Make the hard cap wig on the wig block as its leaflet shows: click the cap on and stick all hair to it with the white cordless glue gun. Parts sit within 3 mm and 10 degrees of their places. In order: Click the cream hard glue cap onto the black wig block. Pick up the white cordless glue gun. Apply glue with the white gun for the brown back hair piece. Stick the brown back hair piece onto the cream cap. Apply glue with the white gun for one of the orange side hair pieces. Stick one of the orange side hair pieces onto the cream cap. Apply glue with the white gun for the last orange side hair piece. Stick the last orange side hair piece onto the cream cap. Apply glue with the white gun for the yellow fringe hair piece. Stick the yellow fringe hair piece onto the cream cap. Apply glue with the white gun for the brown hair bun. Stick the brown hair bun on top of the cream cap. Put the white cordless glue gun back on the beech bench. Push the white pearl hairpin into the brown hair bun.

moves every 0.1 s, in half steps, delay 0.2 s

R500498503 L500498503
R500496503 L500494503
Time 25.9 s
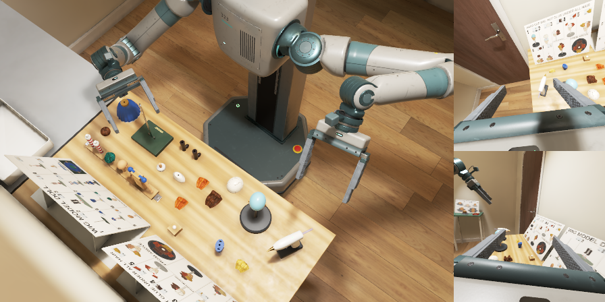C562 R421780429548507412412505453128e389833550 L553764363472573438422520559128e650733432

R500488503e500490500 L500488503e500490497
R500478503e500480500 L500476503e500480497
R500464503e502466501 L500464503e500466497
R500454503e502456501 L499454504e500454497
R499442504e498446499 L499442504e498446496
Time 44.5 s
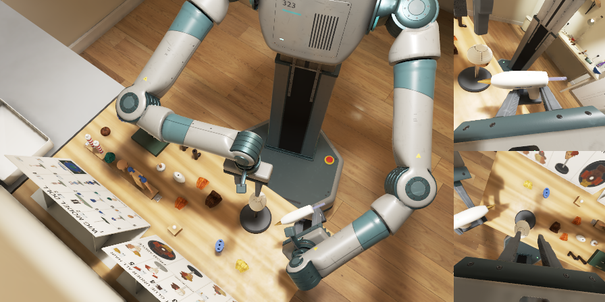C562 R506803380503600500407503536046e430745421 L551812366519557580577441524048e605748359

R380572518538522477500 L454492586500498500500
R397596516539522479500 L462494572
R419618516539522479500 L477506546
R438628515539520482500 L490516523
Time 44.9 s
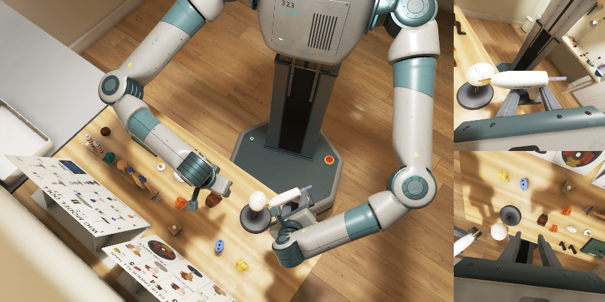C562 R481809383520595523413507549046e417744434 L542811380520557579577440524048e604744357

R457626520537518485500 L498516509
R473614522531514489500
R492590524521510493500
R506564525512506497500
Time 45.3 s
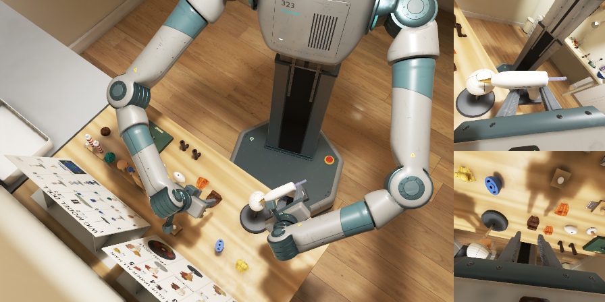C562 R471830385534585541420503560046e420752437 L540813384519557580577440524048e603746358

R511536519
hold
L502498501
R503500502500500500500
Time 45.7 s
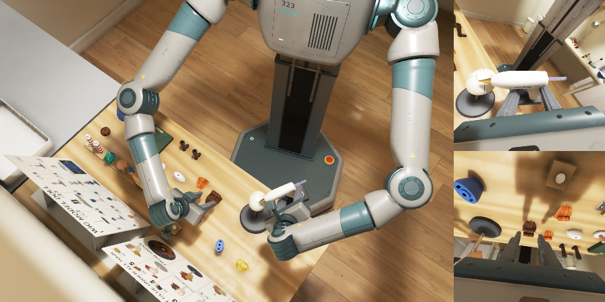C562 R471840388538580546422500563046e426758436 L540814384519557580577440524048e603746358

hold
hold
hold
hold
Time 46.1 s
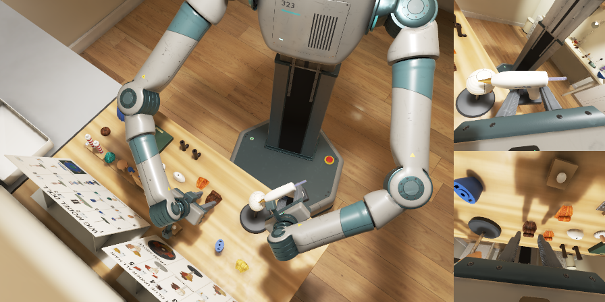C562 R471841389538580546423500563046e426758436 L540814384519557580577440524048e602746358

hold
hold
R502498501
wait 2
R510512510 L500506503503494502500
R517526518 L499512502506490505493
R522536524 L499512502505490504500
R522536524
R517526518 L498500503
hold
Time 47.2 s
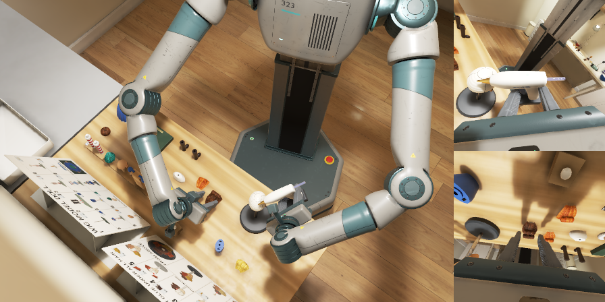C562 R473845391538580546422500563046e427760437 L539816384515555582576441526043e604748359

hold
R502500501
hold
hold
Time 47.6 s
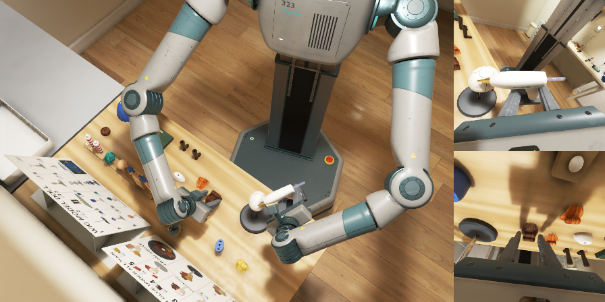C562 R475848393538580546423500563046e428762438 L539816384514555582576441527043e604748359

R504502505 L495498504
R505504506499500502481 L488496503
R505504506 L484496505
R502502504 L485496506
L487498507
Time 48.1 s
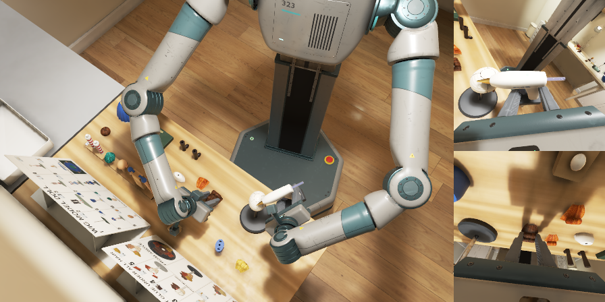C562 R475849393538580546423500563032e428762438 L538816385514555582576441527043e603748359

R500500503500500500492 L489498507
L494496508
L497494508
L501492508
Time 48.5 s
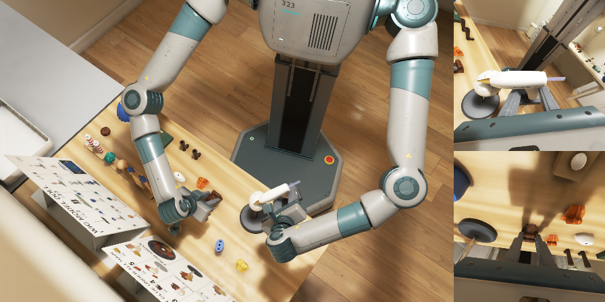C562 R475849393538580546423500563033e428762438 L535816385514555582576441527043e601749359

L504492508
L507492508
L508492503
L509494502
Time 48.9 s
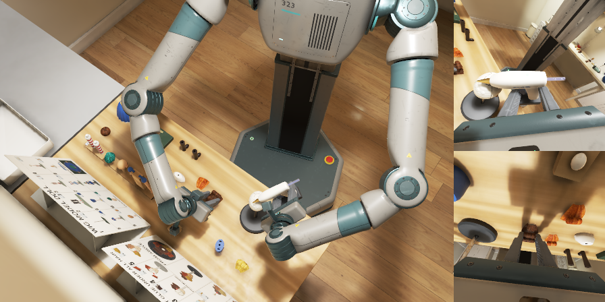C562 R475849393538580546423500563033e428762438 L535815386514555582576441527043e601748359

L508496499
L510496497
L511498496
L511498499
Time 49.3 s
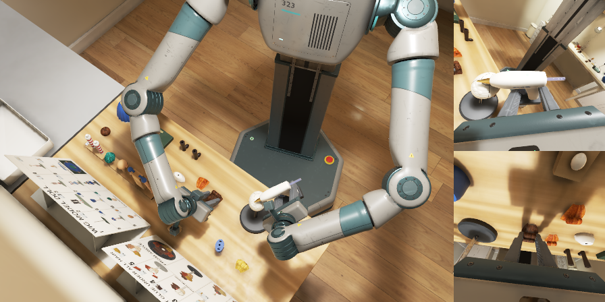C562 R475849393538580546423500563033e428762438 L536815387514555582576441527043e602748359

L513498500
L513498500
L513498500502500501505
hold
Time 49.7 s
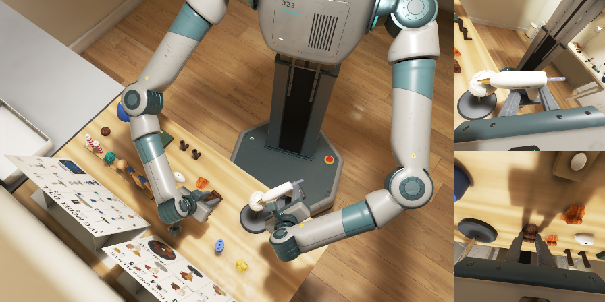C562 R475849393538580546423500563033e428762438 L538815386514555582576441527043e604748359

hold
L502496501500500500497
hold
L500496503500500500490
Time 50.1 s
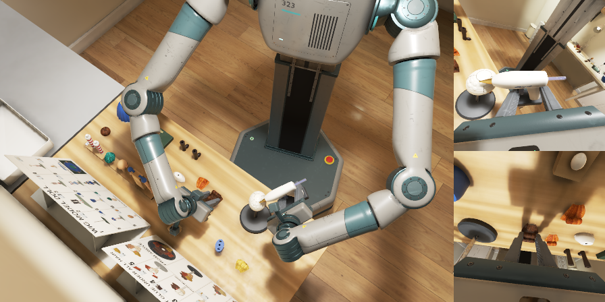C562 R475849393538580546423500563033e428762438 L539815386514555582577441526049e605748359

hold
L500498503500500500506
hold
hold
hold
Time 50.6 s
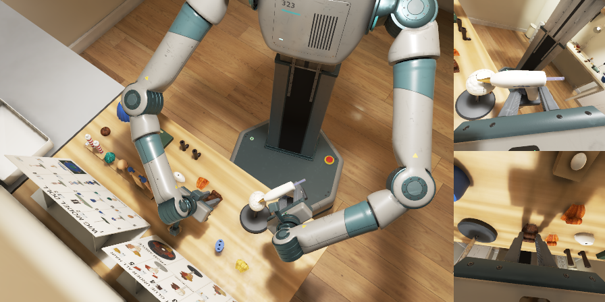C562 R475849393538580546423500563033e428762438 L539815386514555582577441526042e605748359

hold
L502498501500500500497
hold
hold
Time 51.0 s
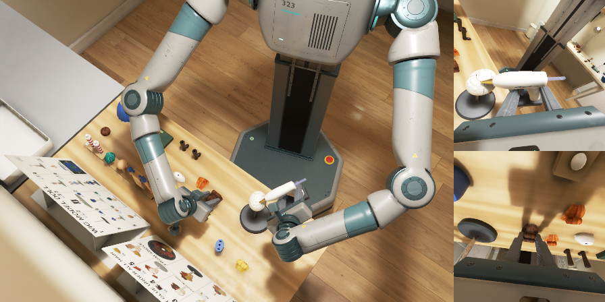C562 R475849393538580546423500563033e428762438 L539815386514555582577441526048e605748359

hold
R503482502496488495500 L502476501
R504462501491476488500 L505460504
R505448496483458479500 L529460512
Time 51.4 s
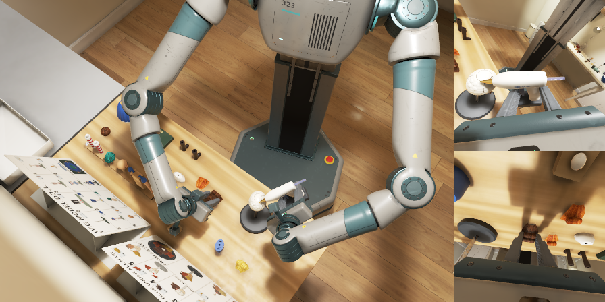C562 R475849393538580546422500563033e428762438 L539815386514555582577441526047e605748359

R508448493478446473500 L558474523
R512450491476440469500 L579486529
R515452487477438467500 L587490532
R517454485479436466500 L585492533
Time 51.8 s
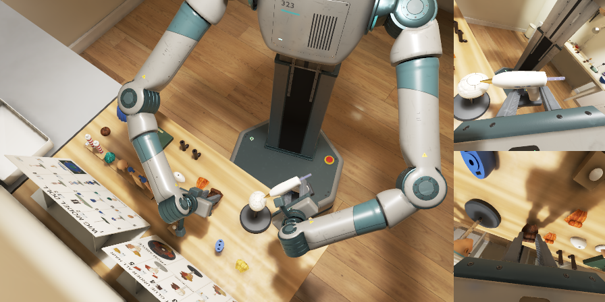C562 R476842392536580547410516541033e426760438 L545809388514555582577441526047e611746358

R518456483479436466500 L581492533
R519456482477436464500 L557494524
R519458482477436464500
R520460480477436464500 L511496506500500500500
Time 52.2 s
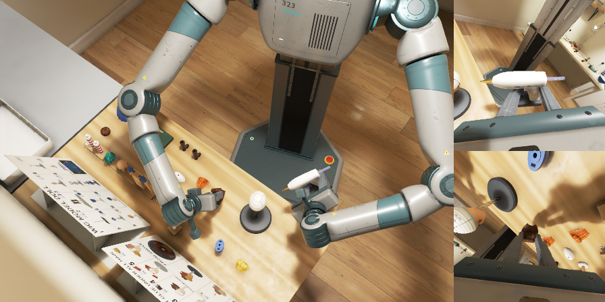C562 R479834389534580550407537504033e427757434 L559808393514555582577441527047e626745359

R522462479479438466500
R524464476480438464500
R527466475480436464500
R526468472478436463500
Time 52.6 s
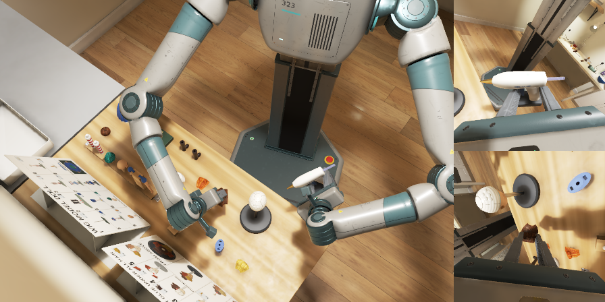C562 R482828386532579552423553465033e430754429 L561808394514555582577441527047e630745360

R528472474478436463500
R528474471481438462500e534474453
R529476469481438462500e538470448
R529478469481438462500
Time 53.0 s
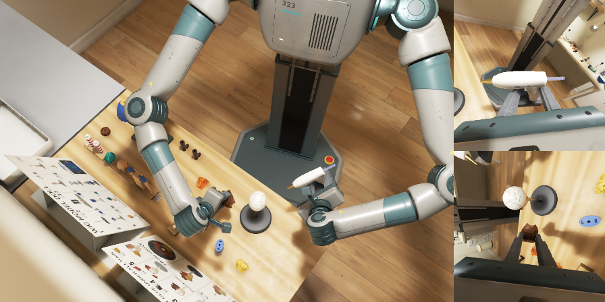C562 R487823381529579554455561435033e434752423 L561808394514555582577441527047e630745360

R530480468479436461500
R532482469482436461500
R532482469482436461500e551474451
R532484469482438461500e552472449
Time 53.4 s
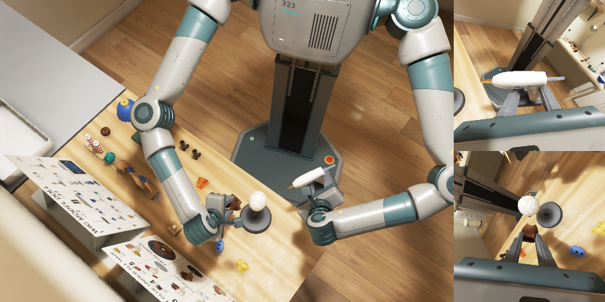C562 R492819375527578556496559419033e440748415 L561808394514555582577441527047e630745360

R530484468483438459500
R530486468483438459500
R532488469483438459500
R533490467483438459500
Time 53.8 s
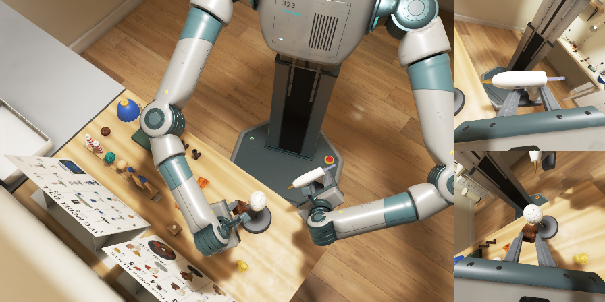C562 R497817369524578558539547421033e448744408 L561808394514555582577441526047e630745360

R533492470485438458500
R535496474485438458500
R536502480485438458500
R531506496487444462500
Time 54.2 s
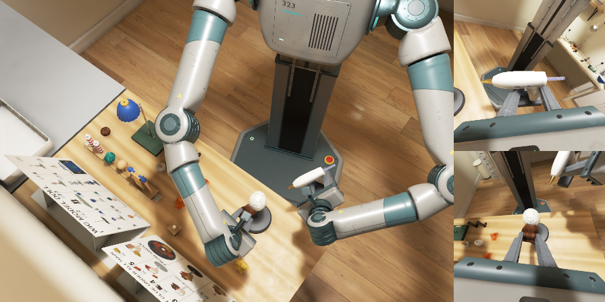C562 R503816364522577560574527438033e459742402 L561808394514555582577441527047e630745360

R524508511490452467500
R516510528493466477500
R514510534494480485500 L498498503
R508508529496490492500
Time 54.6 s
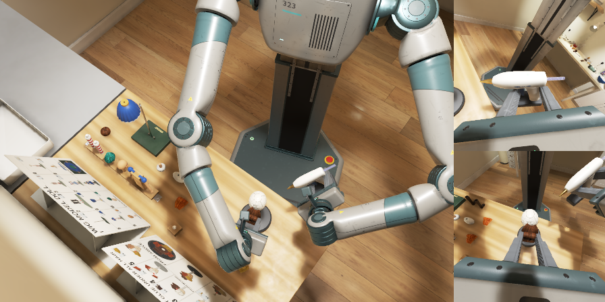C562 R508817363520576562593505464033e467742399 L561808394514555582577442526047e630745360

hold
hold
hold
hold
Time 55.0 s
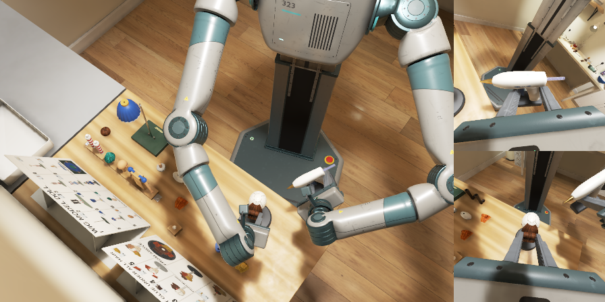C562 R509818366519577561595500470033e464745401 L561808394514555582577441527047e630745360

hold
hold
hold
R496498505
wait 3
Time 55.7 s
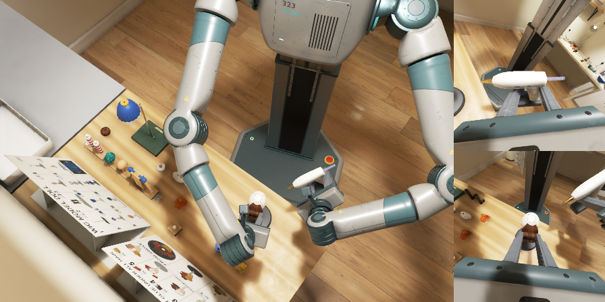C562 R509818366519577561595500470033e464745401 L561808394514555582577441527047e630745360

R503500512501498498500
R507502521
R507504523
R504504518
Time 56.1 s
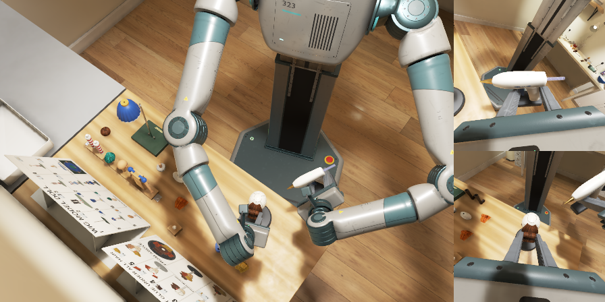C562 R509819367519576562596500470033e464745401 L561808394514555582577441527047e630745360

R500502513
hold
hold
hold
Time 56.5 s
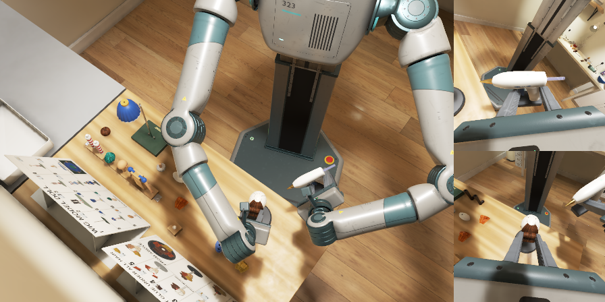C562 R510819369519576562596499471033e462746402 L561808394514555582577441527047e630745360

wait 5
R501500508500500500512
hold
hold
hold
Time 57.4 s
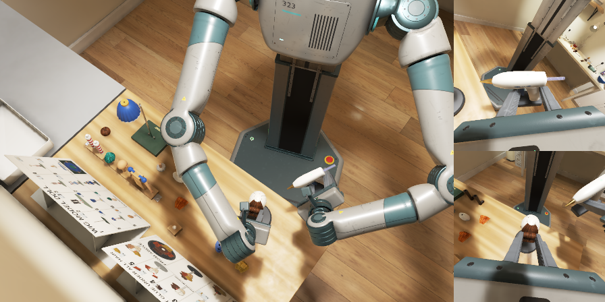C562 R510819369519576562596499471034e462746403 L561808394514555582577441527047e630745360

hold
R498498499
hold
hold
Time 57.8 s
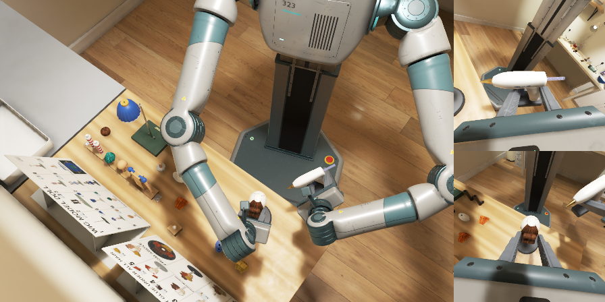C562 R510819370519576562596499471045e462746403 L561808394514555582577441527047e630745360

hold
R496486492 L476500494502498501500
R492474481e519474479 L451502485503498502500
R488466470e524460473 L429504478505498504500
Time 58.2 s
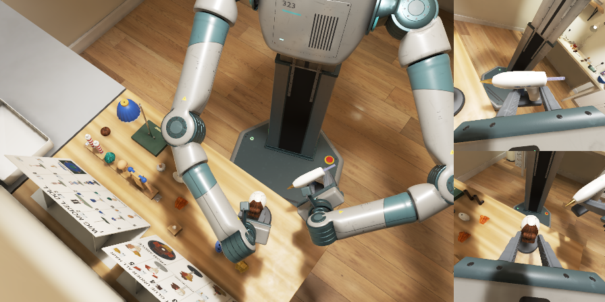C562 R510819369519576562596499471045e462746403 L561808394514555582577441527047e630745360

R479464471500500500497e520460475 L420504476504498505500
R456458488501504498500e484466488 L424504477
R427456512504508498500e439462506 L438506482502498504500
R402474551507510498500 L460510489
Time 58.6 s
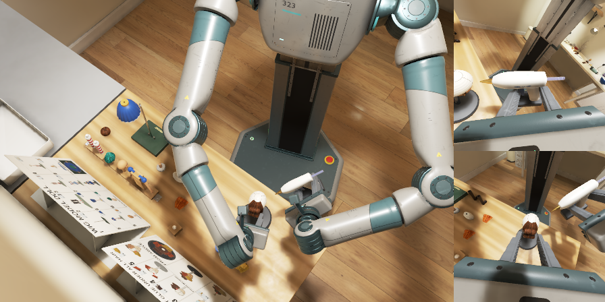C562 R508814364519576562596499471042e464741400 L550809390511553584578443526047e621747359

R389500581508512496500 L480518497
R387526600509514495500 L494524501
R388542605509514495500 L498526503
R392556603511514496500 L500518503
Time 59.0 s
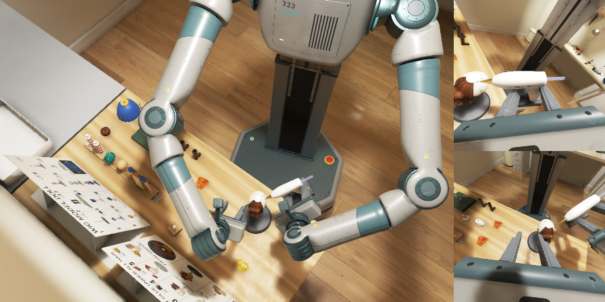C562 R495811370523574563594499466042e449737404 L543811388510552585578443526047e612748359

R397568600511514496500
R403582592511514496500
R413594587511512496500
R433600580510512497500
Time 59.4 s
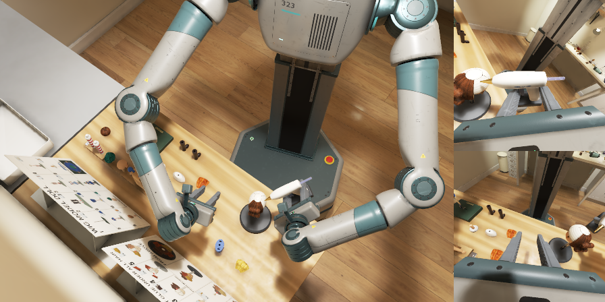C562 R474821389532569565590499457042e430743419 L543815388510553584578443526047e611750360

R455596571508510499500
R481576561506506499500
R500554548503504500500
R507530531
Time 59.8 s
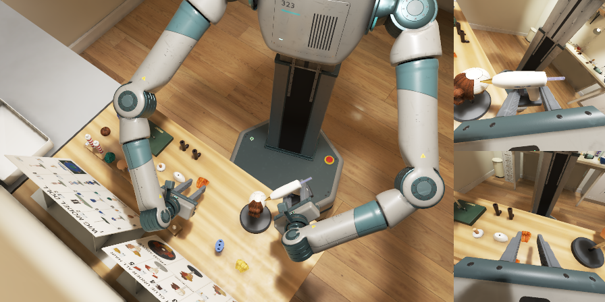C562 R462838401538565566587500451042e426751429 L543815388510553584578443526047e611750360

hold
R504502505
hold
hold
